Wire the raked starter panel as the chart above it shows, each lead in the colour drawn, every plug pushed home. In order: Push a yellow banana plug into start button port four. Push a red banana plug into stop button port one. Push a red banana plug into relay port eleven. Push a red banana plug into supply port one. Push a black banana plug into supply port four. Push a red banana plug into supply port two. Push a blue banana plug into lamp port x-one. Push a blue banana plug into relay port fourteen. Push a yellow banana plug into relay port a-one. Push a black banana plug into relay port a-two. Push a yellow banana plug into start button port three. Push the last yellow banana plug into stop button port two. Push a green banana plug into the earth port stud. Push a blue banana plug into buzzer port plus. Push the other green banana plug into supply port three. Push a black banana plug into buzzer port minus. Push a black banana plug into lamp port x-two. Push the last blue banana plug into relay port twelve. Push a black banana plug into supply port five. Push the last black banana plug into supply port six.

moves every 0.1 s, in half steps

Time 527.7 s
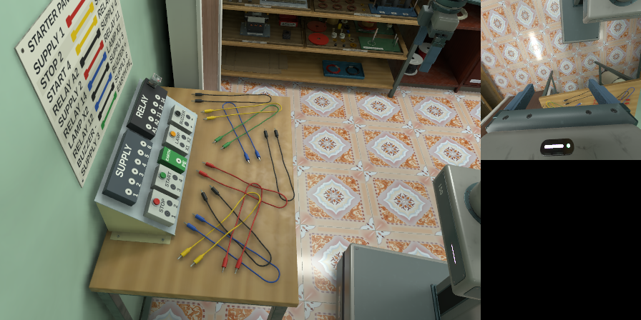C551 R624633448500600500482500402110e681557383

hold
B505500497
B518500490
B534499479
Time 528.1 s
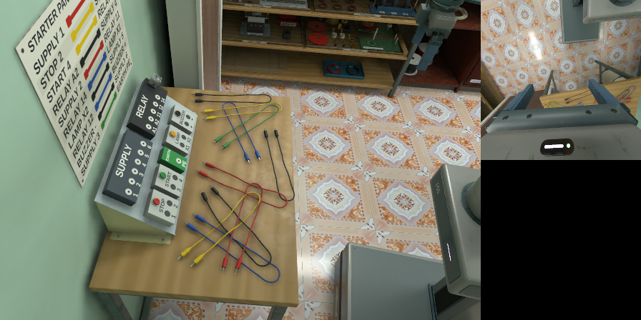C551 R622633449500600500481500402110e679557383

B546499471
R496502503 B552498468
B550499471
B540499476
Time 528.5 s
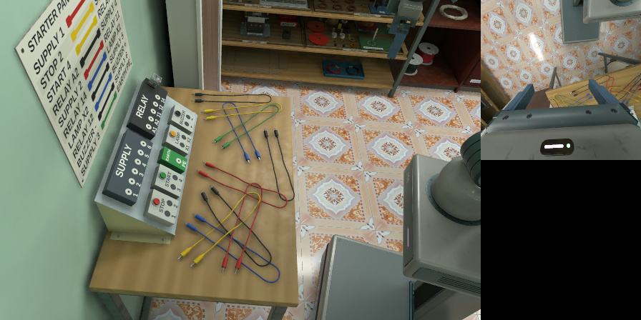C551 R607633461501600500472500404110e659557389

B525500486
B511500495
R504498497 B511500505
B523500511
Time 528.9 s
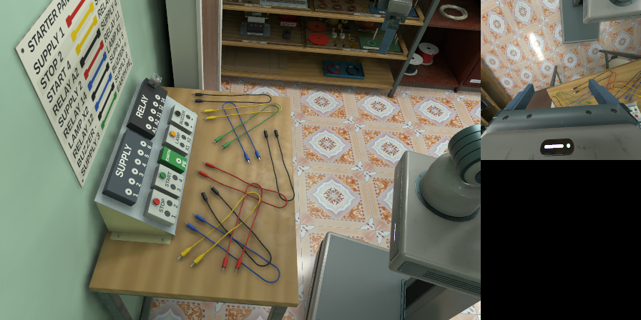C551 R603633463500600500471500404110e652557392

B540500517
B551501521
B557501524
B556501523
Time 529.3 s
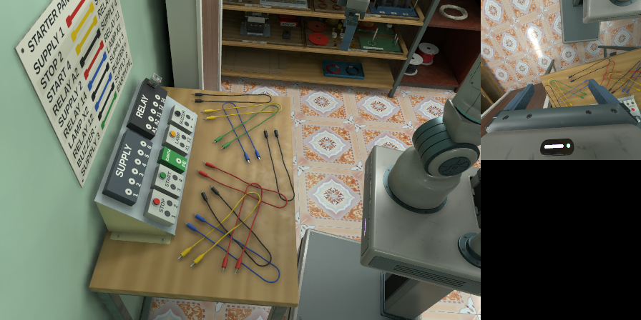C551 R579633465500600500476500403110e632557397

B551501519
B542501516
B528500511
B512500504
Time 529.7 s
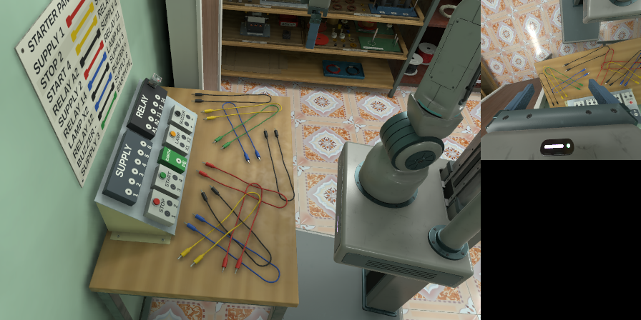C551 R556633466501600500481500402110e613557400

hold
hold
hold
hold
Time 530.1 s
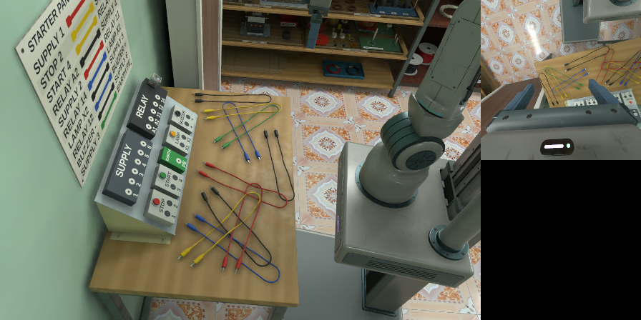C551 R557633466500600500481500402110e613557400

hold
hold
hold
R486500478501492503460
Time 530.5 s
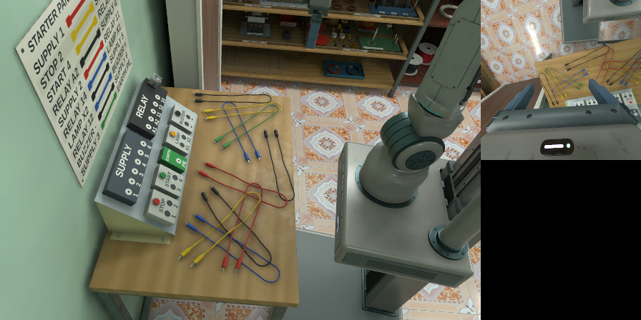C551 R557633466500600500481500402110e613557400

R471500450500482504460
R458500426501476507460
R448500413501474512460
R447498408500474513460
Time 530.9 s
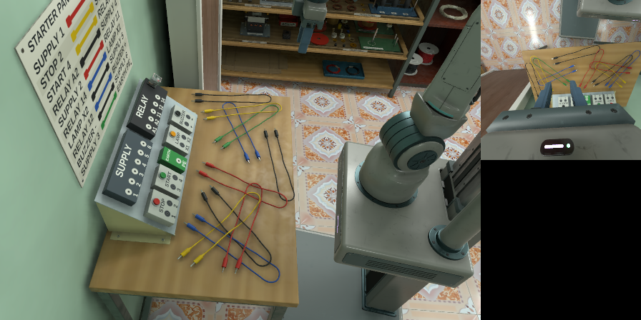C551 R547633449493600501499501400025e622558401

R445498407498476513486
R443500406498478513500
R443500406498478513500
R446498405498480514500
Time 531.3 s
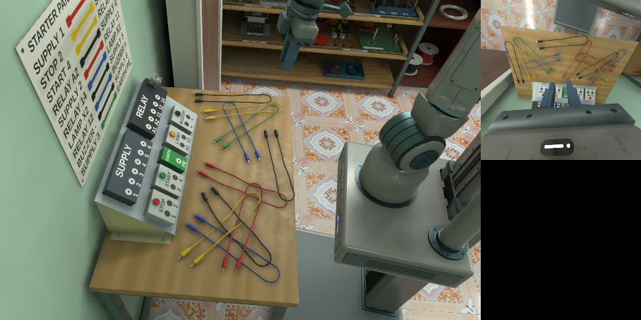C551 R535633429485599498516501401022e626559402

R446500405495480515500
R446502405495480515500
R445504407496482513500
R445510407496482513500
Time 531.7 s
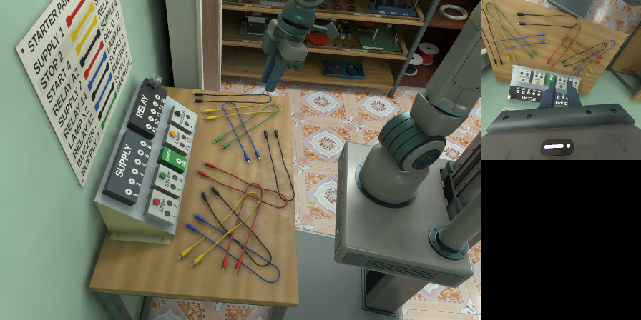C551 R524634408475597493530500405022e625558402

R445520407495482515500
R448530409494482517500
R451538412492482516500
R451546417493484514500
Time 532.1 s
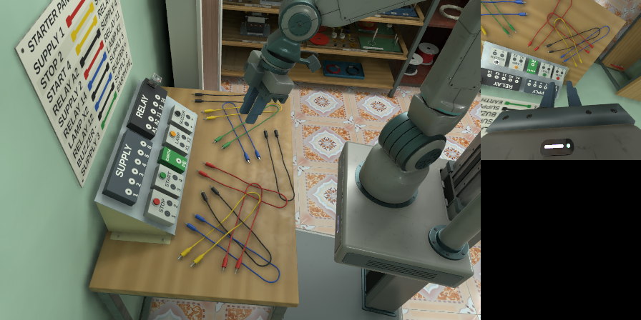C551 R513641388466593484542500409022e617557400

R451554421493484514500
R457562424493484514500
R459568429491484514500
R461574433491484514500
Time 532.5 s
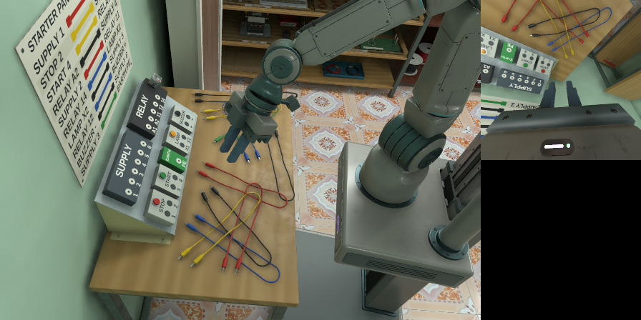C551 R504654372460588474553499415022e605557393

R463578438491486514500
R469578445491488514500
R470578452494488513500
R473582458494488513500
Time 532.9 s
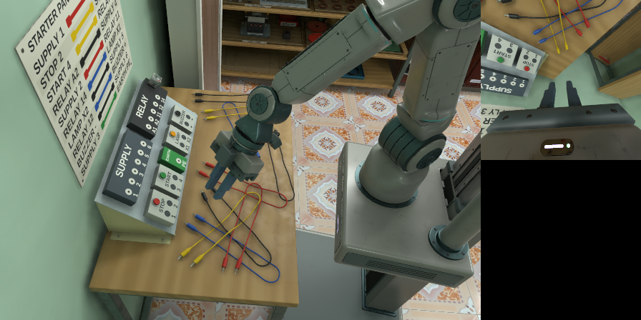C551 R497671359455583465561500421022e588560385

R474584461492488512500
R477588465491488509500e406540464
R478592463490488511500
R480596464492488512500
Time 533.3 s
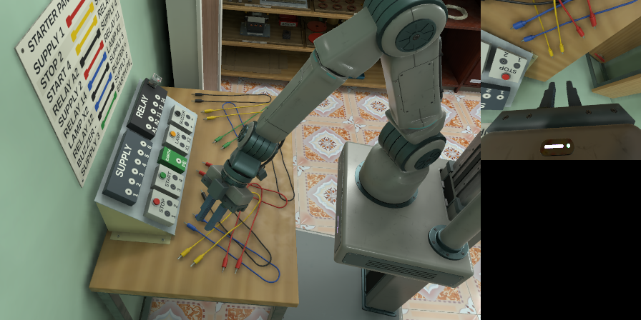C551 R492691351453576456568500427022e568569377

R481598471492490512500
R484590477491492509500
R490580484495494506500
R495564491496496505500
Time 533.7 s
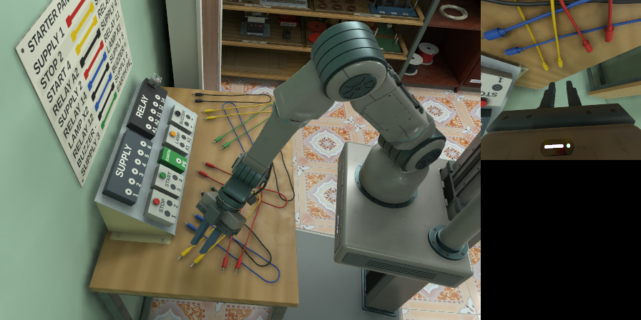C551 R490710346451571450572500431022e550584367

R498548495
R498528499499498502500
R500510500
hold
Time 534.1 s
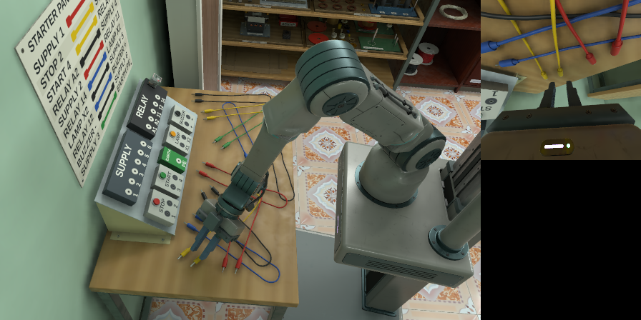C551 R489715346451570448573500431022e544590364

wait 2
R502502501
R502508501
R502512501501500498500
R502512501
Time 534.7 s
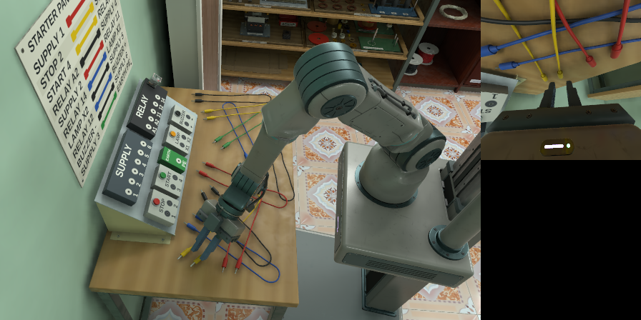C551 R490716346452571449573500431022e543591364

R501510503
R501510503e496510485
R500510500e498512481
R500512500e496512485
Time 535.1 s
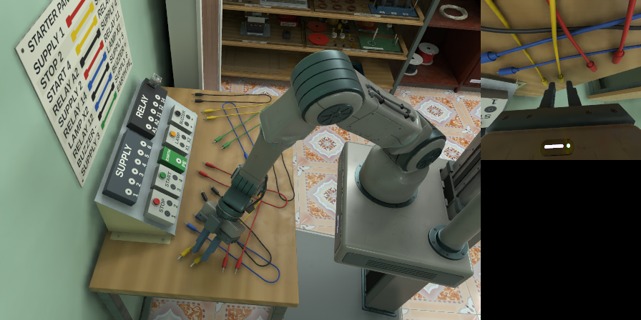C551 R490719346452571449573500431022e542593361

R500512500e494512488
R500510500e495512487
R502512501e495512487
R502512501e494512488
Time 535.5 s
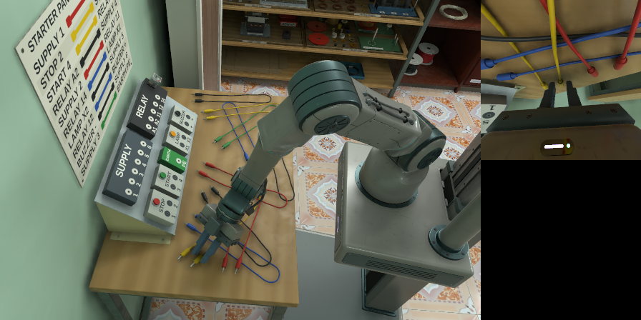C551 R490721346452571449573500431022e541596359

R500510500e497512488
R500510500e497512488
R500500500
hold
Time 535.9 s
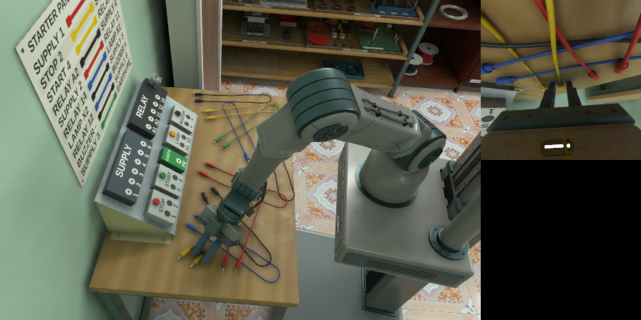C551 R490722346452571449573500431021e541598357

hold
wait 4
R497500496
R495500496
hold
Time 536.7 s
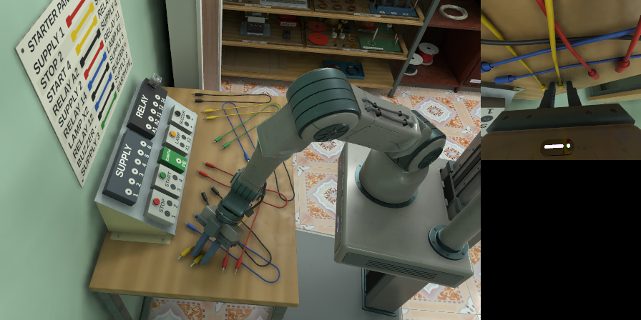C551 R490722345452571449573500431022e541598357

hold
R500500500500500500478
hold
hold
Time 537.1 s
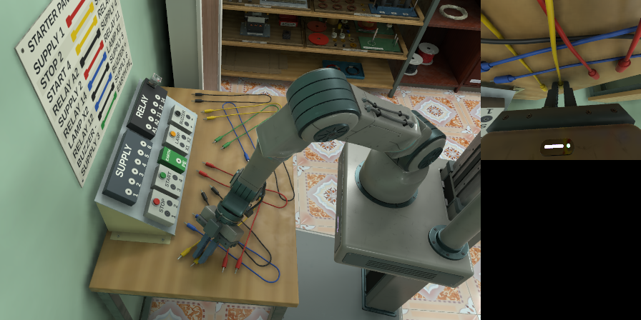C551 R490722345452571449573500431010e541598357

hold
hold
hold
R497474505
R494448513503502499500
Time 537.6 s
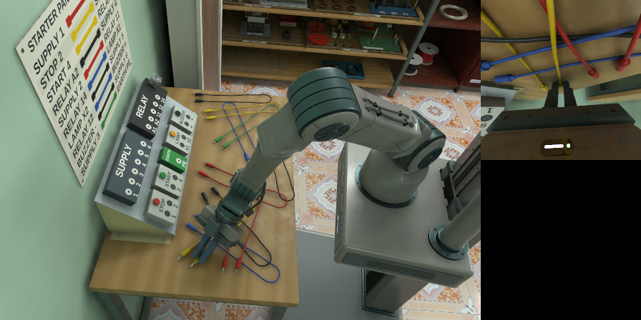C551 R489721346452571449573500431010e542596357

R495424524508508493500
R493416532514514485500
R493424537516516481500
R493438537517518479500
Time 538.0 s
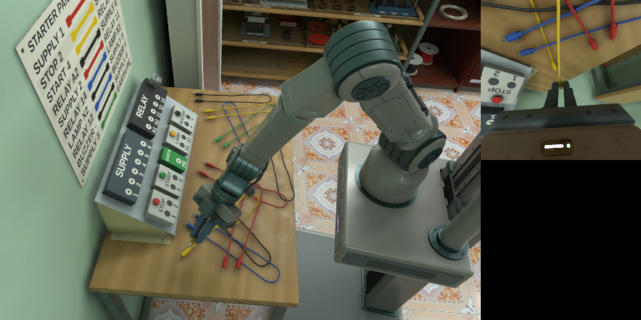C551 R488704352455579459567500426010e555580365

R492446536517518479500
R490452540516520481500e538472509
R488458543514520480500e532488471
R491462542513520477500e524502449
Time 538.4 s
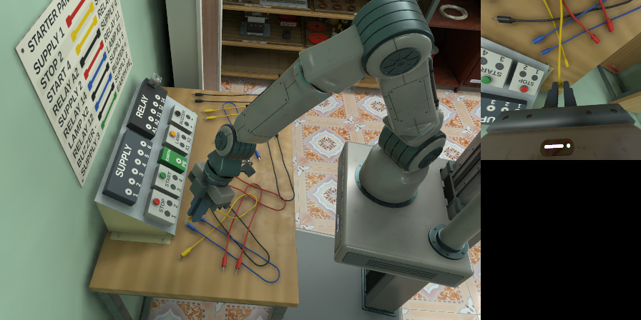C551 R486693360463589475556500417010e563573368

R490464553515524474500e513510451
R486466575518530467500
R482474593519538460500
R480486601515542459500
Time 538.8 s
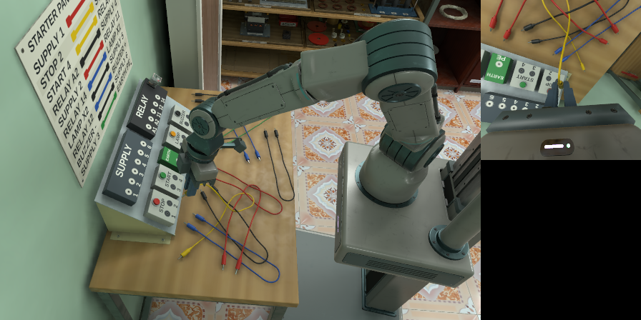C551 R482686376482598493536500407010e562578357

R480496601510546460500
R479502599507548463500e412572507
R477516580503544470500e419572517
R477538549501532483500e433564519
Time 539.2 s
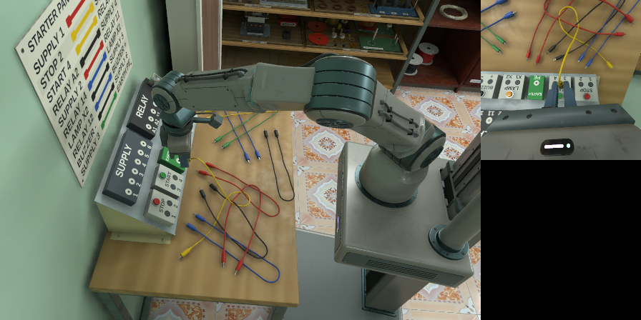C551 R478687396508600500503500400010e544593358

R479548525500518491500
R484544510
R488530501
R496514500
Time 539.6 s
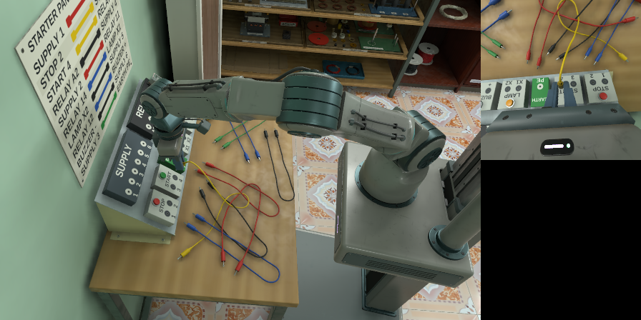C551 R474696399512599499495500400010e537601360

hold
hold
hold
R500500500
R500506500
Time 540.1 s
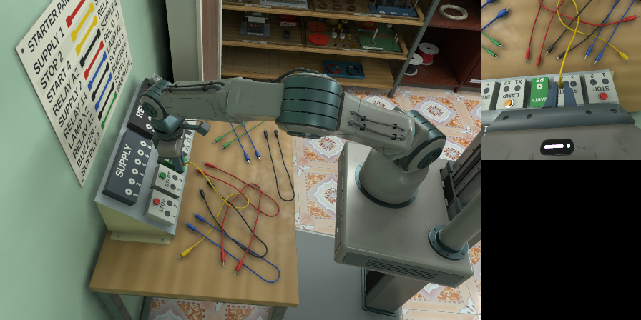C551 R474697399512599499495500400010e537601361

R502510501
R502512501
R502510501
R502510501
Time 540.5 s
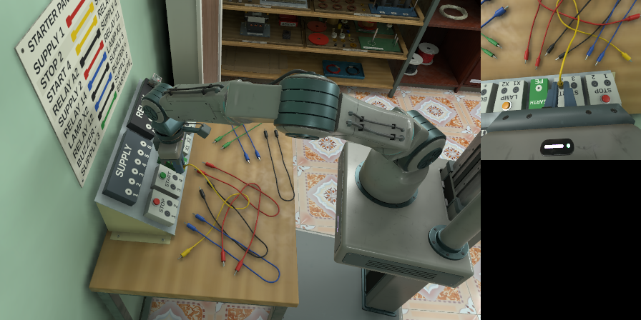C551 R474699399512599499495500400010e536602361

R502512501
R502512501
R502512501
R500510500
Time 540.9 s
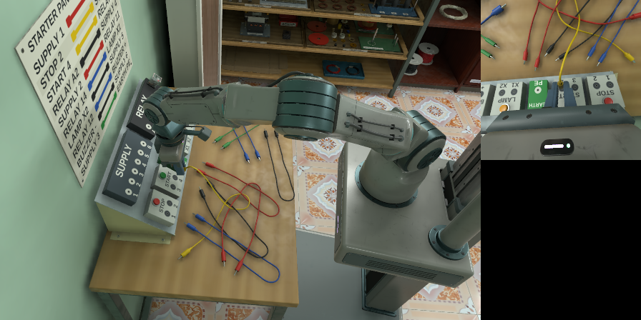C551 R474702399512599499495500400010e536603361

R498510499
R496510500
R493510501
R493508501
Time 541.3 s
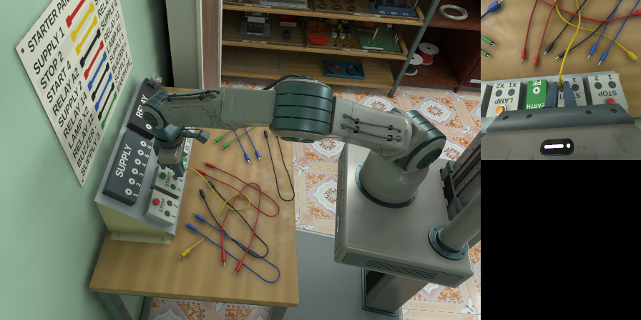C551 R473704399512599499495500400010e535605361

R493508501
R493508501
R493508501
R491510500
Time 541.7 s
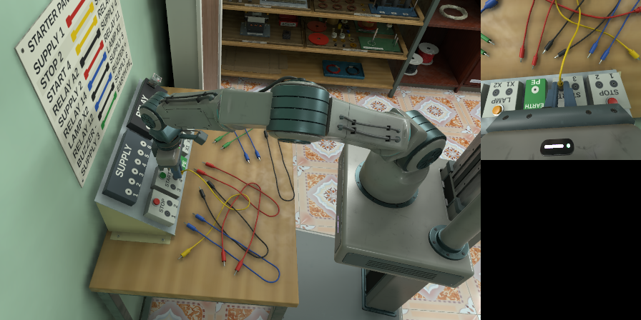C551 R472705399512599499495500400010e533606362

R490512502
R490512502
R488514501501500503500e494514495
R487516500
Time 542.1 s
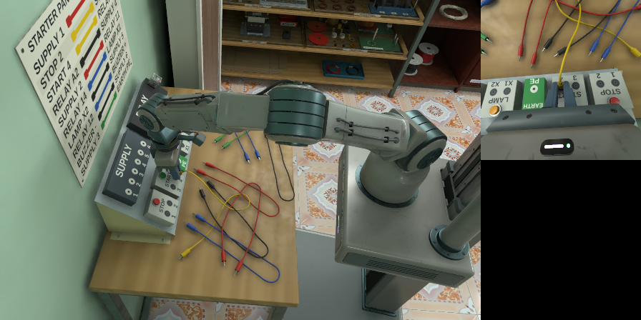C551 R471707399512599499495500400010e532608362

R488514501
hold
hold
R496504500
R500500500500500500511
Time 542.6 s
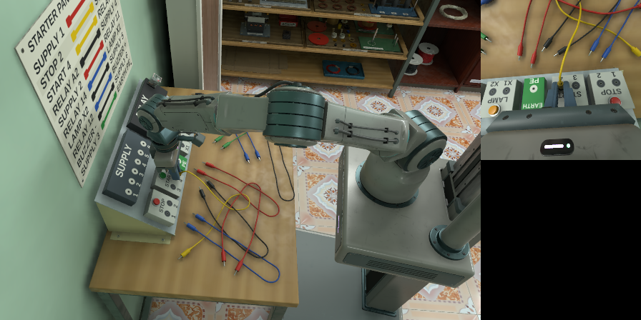C551 R471707399512599499495500400010e532609361

hold
hold
hold
R500494500
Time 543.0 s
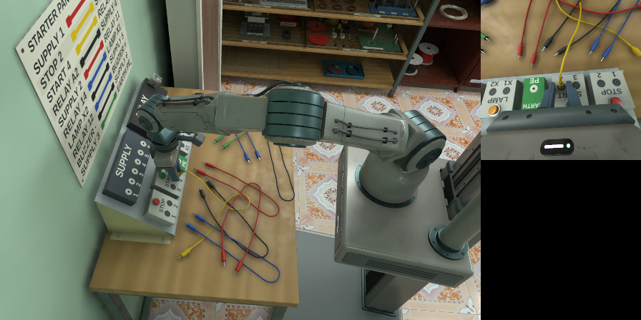C551 R471707399513599499495500400021e532609361

R503472499
R508448497501496503500
R515438487500480504500
R521440475499462506500
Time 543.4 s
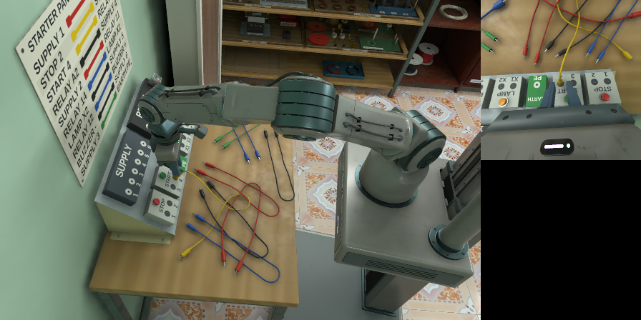C551 R472698398511599500501500400021e536602361

R527454462499450511500e556440480
R532470451497444516500e564436482
R536482444493442519500e567434494
R537488440490442522479e566432510
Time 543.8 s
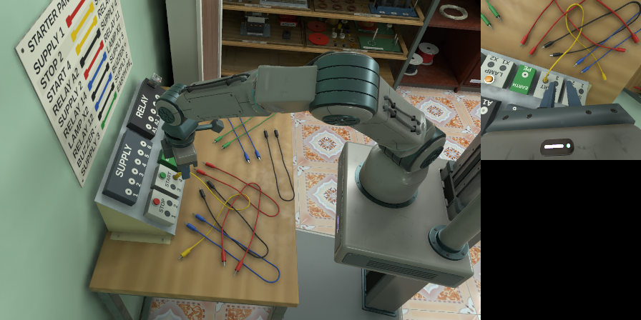C551 R479690388499600499541500409021e550588358

R540494435487444523500
R541498429485444522500
R541504429482444520500
R542512431477446520500
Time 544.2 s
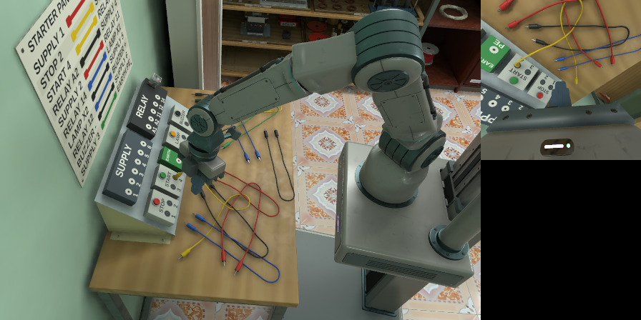C551 R488690373486598484575500433000e561575365

R542520431473446518500
R542528431470446517500e488494548
R540538435467448513500
R540546439466448510500
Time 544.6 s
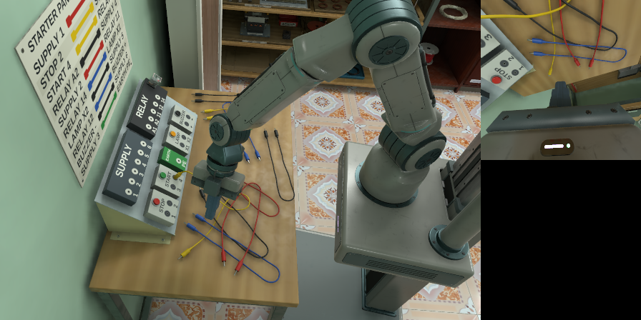C551 R497696358485589458594500467000e559574376

R537554447463448507500
R534560452464450505500
R526564464468460502500
R518562476476470500521
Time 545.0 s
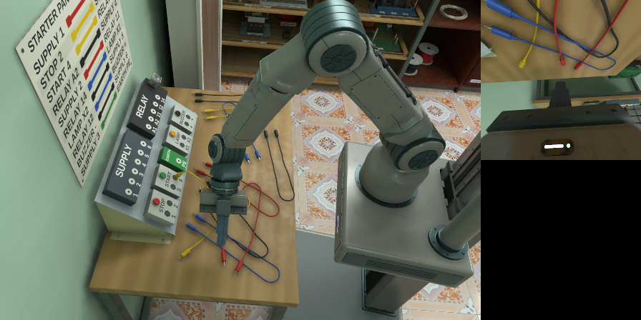C551 R504708348501575434600500501000e544585382

R511552487485482499500e449558504
R504540495494492499500
R503522499498496499500
hold
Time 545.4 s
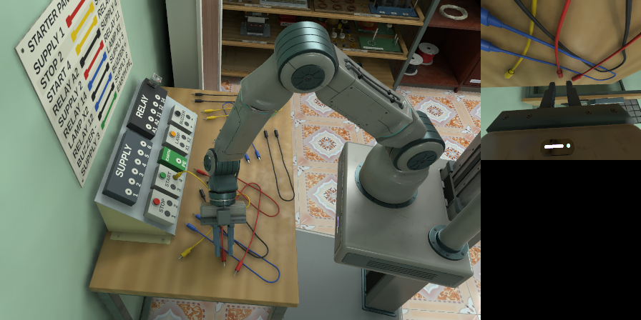C551 R506717346508570429599500511021e536594383

hold
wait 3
R499502502
R499506502
R498510504502498501500
